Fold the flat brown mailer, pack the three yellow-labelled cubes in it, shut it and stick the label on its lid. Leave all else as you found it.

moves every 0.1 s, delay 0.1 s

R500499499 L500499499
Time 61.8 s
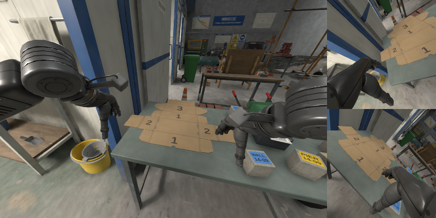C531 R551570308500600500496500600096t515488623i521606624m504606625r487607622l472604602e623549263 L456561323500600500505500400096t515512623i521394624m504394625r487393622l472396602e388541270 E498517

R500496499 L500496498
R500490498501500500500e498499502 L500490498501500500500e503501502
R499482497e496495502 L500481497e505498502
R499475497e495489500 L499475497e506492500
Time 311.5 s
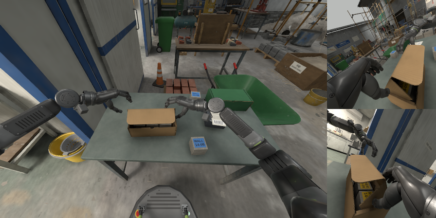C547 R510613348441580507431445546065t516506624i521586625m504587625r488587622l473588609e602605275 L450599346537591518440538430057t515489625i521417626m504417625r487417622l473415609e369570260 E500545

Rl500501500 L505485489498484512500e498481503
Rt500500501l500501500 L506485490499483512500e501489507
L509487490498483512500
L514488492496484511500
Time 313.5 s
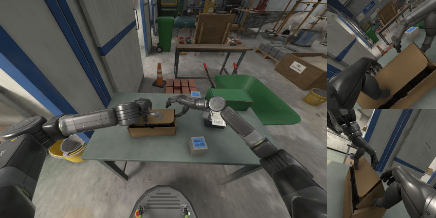C547 R513610350442581507431447549057t515509624i521581625m504582625r488577622l472579609e603602277 L478613343504596528487529405060t515491624i521416626m504417625r487417622l473415609e395581291 E500545

R514482511498504497500 L499515491518500498500
R508489506499503498500 L500516489516500497500
R502496502499501499500t500499500 L500515489512500498500t500497500i500503500
L500509492t500497500
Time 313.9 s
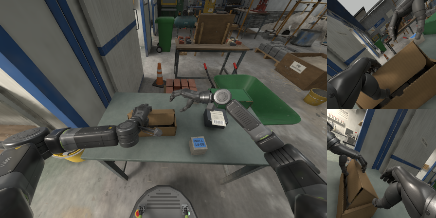C547 R517605354445583508431450553064t515508624i521586625m504586625r488587622l473586609e605599279 L479618341507587548488549413061t515491624i521414626m504416625r487417622l473415609e393588286 E500545

Rl500501500 L500504496502500500500m500502500
Lt500496500i500506499
Lm500503500
Rl500501500 Li500507500m500504500
hold
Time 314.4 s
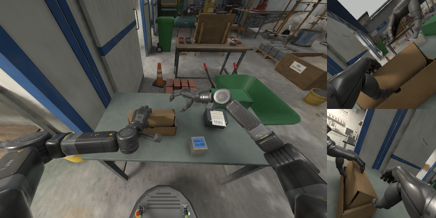C547 R517605354445583507431450553064t515507624i521586625m504586625r488587622l473588609e605599279 L479619340507586550488550414061t515491624i521414625m504415626r487417622l473415609e393589285 E500545

Rl499501500 Lt500495500i500508500
R499499499
Li500509500m501504499
Lt500494500m501505499
hold
Li501509500
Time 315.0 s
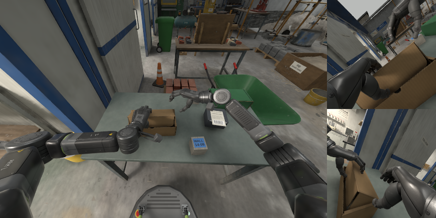C547 R516605354445583507431450553064t515507624i521586625m504586625r488587622l472589609e604599279 L479619340507586550488550414060t515490624i521416625m504417625r487417622l473415609e393589285 E500545

Rt500502500i500498500m500498500r500498500l500498500 Lt500497500i501506500m500501500r500497500l500497500
R509499495501506498500t500507500i500493500m500493500r500493500l500492500 L500499497493500501500t500498500i500505500m500499500r500496500l500496500
R519499491502513495500t500512500i500488500m500488500r500488500l500488500 L500498495486501502500t500499500i500504500
R527499488502517493500t500511500i500488500m500488500r500488500l500489500 L501497494481501503500t500499500m500499500
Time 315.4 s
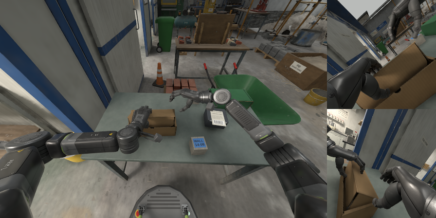C547 R519605353447584510433451556055t515511625i521582625m504582625r488582622l472582609e609597276 L479619340506589546488546412060t515491624i521415626m504416625r487414622l472411609e394588286 E500545

R529499488502518492500t500510500i500495500m500494500r500494500l500495500 L502498493479501503500t500499500i500505500e505483514
R528500488502518492500t500503500i500495500m500496500r500495500l500496500 L502502494479500503500t500501500i500505500m500500499e507484514
R527500488502518493500t500503500m500497500 L501505495479500503500t500503500
R527499488502518493500t500504499m500499500 L500510495479500503500m500501500
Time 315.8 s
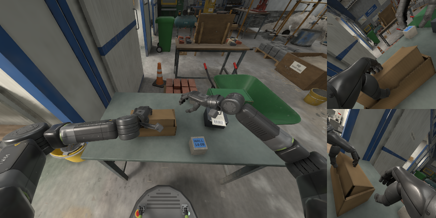C547 R530606349461589524444456570035t515521625i521572625m504572625r488572622l472574609e617594267 L479619337503598520487521403062t515491624i521414625m504413625r487413622l473411609e396582291 E500545

R527500488503519493500t500501500 L500513496479501503500
R527500489503519492500t500504499i500497499m500499500 L500511497485501502500
R526501489503518493500t501511498i500494499m500497500 L500505499493500501500
R526502488504518493500t499500500i500501500m500501500e507501481 Li500502500
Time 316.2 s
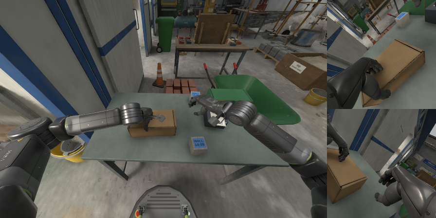C547 R543606345479591537461458582026t515528623i521567625m504570625r488571622l472573609e621594259 L479624335500600497486497401062t515493624i521417625m504414625r487413622l473411609e398581293 E500545

R526504487505518494500t500496501m499500500 Li499500500m500500501
R525505487506518494500 L494495500498506501500
R525506487507518494500m500499500 L488489501497512501500i500498500
R525506486508517494500t500499500 L484484504496517501500i500497500
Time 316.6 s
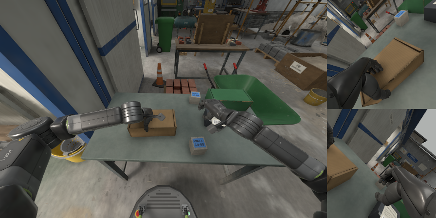C547 R554609341496588547478453586031t515524624i521570625m504570625r488571622l472573609e622597250 L477622336498600494479494402063t515493624i521417625m504414626r487413622l473411609e396579293 E500545

R524507485508517494500 L484483503496518501500
R524508484509517495500 L484484503497518501500i500498500
R524509484510517495500 L484487503498518501500
R525510484510517495500e494513475 L484491504498518501500m500500499
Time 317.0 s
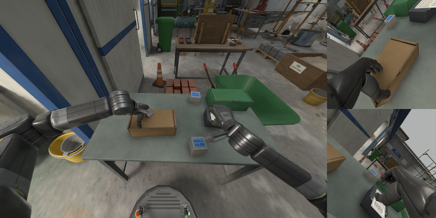C547 R563611336511583555493445583031t515524624i521570625m504570625r488571622l472573609e622601240 L472617337495599491459490410064t515493624i521414625m504414626r487413622l473411609e389573289 E500545

R524510485510517495500e493513477 L485494504498519501500
R523511487509516495500 L485497504499519500500
R521514489508515496500 L484499504500519500500
R517520493506512497500 L484501504500518500500
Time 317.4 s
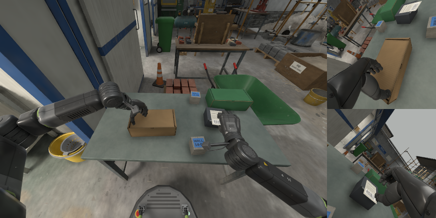C547 R574615330529574561507435576031t515524624i521570625m504570625r488571622l472573609e619606231 L466615338492599491437488423064t515493624i521414625m504414625r487413622l473411609e385571286 E500545

R511526497505508497500 L485501504500518500500
R506532502 L485501504500519500500e493495494
R503536505 L485501504500519500500
R501526504 L484500504500519500500
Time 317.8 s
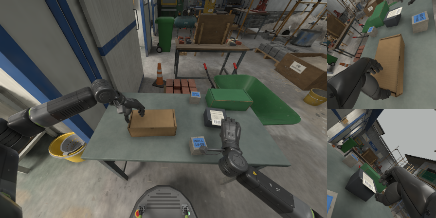C547 R578626330537569562512430571031t515524624i521570625m504570625r488571622l472573609e614611227 L460615340490599493420488441064t515493624i521414625m504414625r487413622l473411609e383569283 E500545

R500513502 L485500504500518500500
L489500503500513500500
R500499500
L499500500500502500500
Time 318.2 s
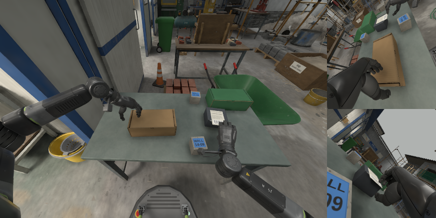C547 R578631331537569562511430571031t515524624i521570625m504570625r488571622l472573609e613612226 L455616341489599495409488459064t515493624i521414625m504414625r487413622l473411609e382569283 E500545

hold
hold
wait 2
R500499501 L499500500
hold
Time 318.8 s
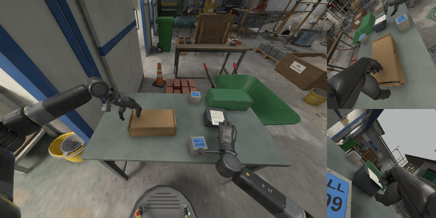C547 R578631331537569562511430571031t515524624i521570625m504570625r488571622l472573609e613612226 L455616341489599495409488460064t515493624i521414625m504414625r487413622l473411609e382570283 E500545

hold
hold
R502500507
R503500513
R503499518e499502513
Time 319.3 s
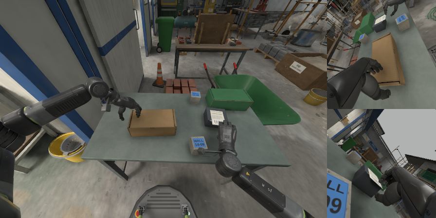C547 R579631332537569562512430571031t515524624i521570625m504570625r488571622l472573609e613613228 L455616341489599495409488460064t515493624i521414625m504414625r487413622l473411609e382570283 E500545

R502499518e499502514
R503500518e498502513
R503500516e497502511
R502499510
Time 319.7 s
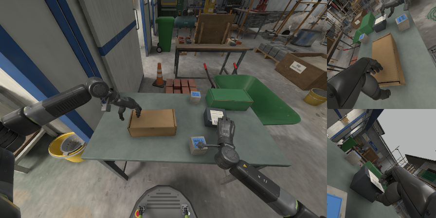C547 R580631339537569562512431571031t515524624i521570625m504570625r488571622l472573609e612613233 L455616341489599495409488460064t515493624i521414625m504414625r487413622l473411609e382570282 E500545

hold
hold
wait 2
Rt500502500i500498500m500498500r500497500l500497500
Rt500505500i500496500m500496500r500495500l500495500
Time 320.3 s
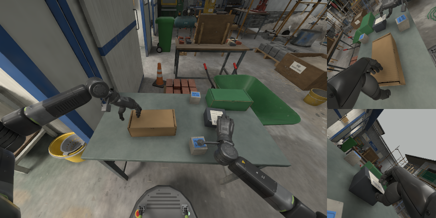C547 R580631341537569562512430571029t515525624i521569625m504569625r488569622l472571609e612614233 L455616341489599495409488460064t515493624i521414625m504414625r487413622l473411609e382570282 E500545

Rm500496500r500495500l501495500
Rt500504500i500496500m500496500r500495500l501495500
Rt500504500i500496500m500496500r500495500l500495500
Rt500504500i500496500m500496500r500495500l500495500
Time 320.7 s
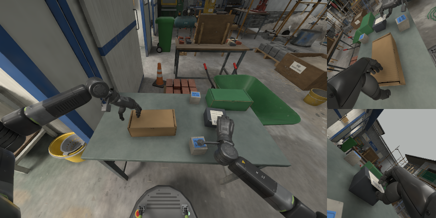C547 R580631341537569562511430571019t515530624i521564625m504564625r488563622l473565609e612614233 L455616341489599495409488460064t515493624i521414625m504414625r487413622l473411609e382570282 E500545

Rt500504500i500496500m500496500r500495500l500495500
Rt499504500i500496500m500496500r500495500l500495500
Rt499504500i500496500m500496500r500495500l500495500
Rt500504500i500496500m500496500r500495500l500495500
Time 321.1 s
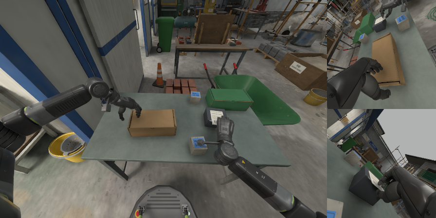C547 R580631341537569562511430571009t515535624i521559625m504559625r488557622l472558609e612614233 L455616341489599495409488460064t515493624i521414625m504414625r487413622l473411609e382570282 E500545

Rt500504500i500496500m500495500r500495500l500495500
Rt500505500i500499500m500495500r500496500l500496500
Rt500505500i500501500m500495500
Rt501504498i500497499m500499499r500498500
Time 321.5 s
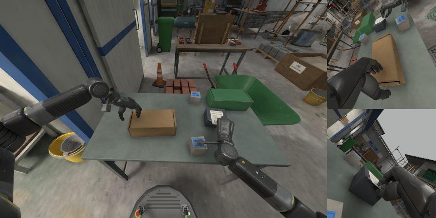C547 R580631341537569562511430571005t514536625i521558626m504555626r488552622l472553609e612614234 L455616341489599495409488460064t515493624i521414625m504414625r487413622l473411609e382570283 E500545

Rt501509496i500495498m500498498
R501501501t501508497
Ri500496499
Ri500495499m500497499
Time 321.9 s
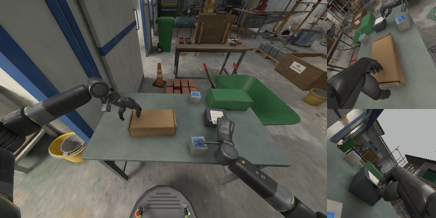C547 R580631341537569562511430571002t515539624i521557625m504556625r488551622l472553609e612614234 L455616341489599495409488460064t515493624i521414625m504414625r487413622l473411609e382570283 E500545

hold
Rt501507498i499494498m500496499
Rt501508497
Rt502510497i500493498m501496498
R500498498
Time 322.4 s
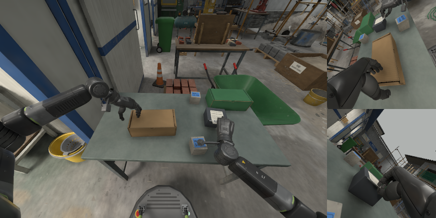C547 R580631341537569562511430571001t515540623i521557625m504555625r488551622l472553609e612614234 L455616341489599495409488460064t515493624i521414625m504414625r487413622l473411609e382570283 E500545

R499492494t502511496i500492497m500495498
R498482490t501511496i499490496m500494497r500497498l500499500
R497471487499500501500t500511496i499489496r500496498
R499462491497501502500t500506498i499494498m500498499
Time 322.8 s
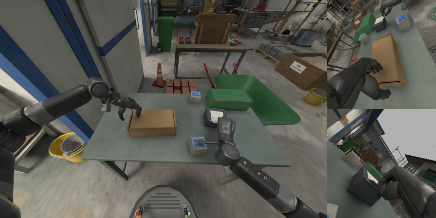C547 R580626339537569562512430571000t516543623i521555625m504553624r487550621l472552609e614612232 L455616341489599495409488460064t515493624i521414625m504414625r487413622l473411609e382570282 E500545

R500458497492501504500r500500501e512486520
R499456502487499505500t500506498r500501501
R496459505485497505500 L500500501
R489466506486493505500
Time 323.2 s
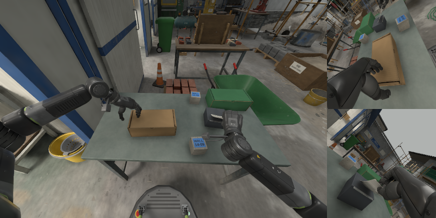C547 R579611338533578553515440579000t515542623i521554625m504553624r488548621l472552609e618606243 L455616341489599495409488460064t515493624i521414625m504414625r487413622l473411609e382570282 E500545

R482474508488489504500
R475482510490486504500
R471488511492484503500
R468492512493482503500
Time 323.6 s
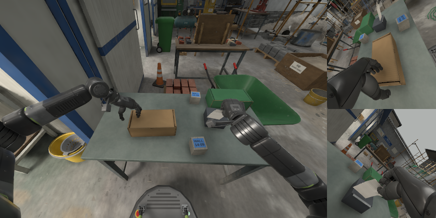C547 R570601341520588544502455589000t515542623i521554625m504553624r488549621l472552609e617603254 L455616342489599495409488460064t515493624i521414625m504414625r487413622l473411609e382570282 E500545

R467493512494481503500t499507497i500494498m501497499
R466494512495481503500t500509497i500493498
R466494511496481503500t500511496i500492497m500496499
R467495510497481503500
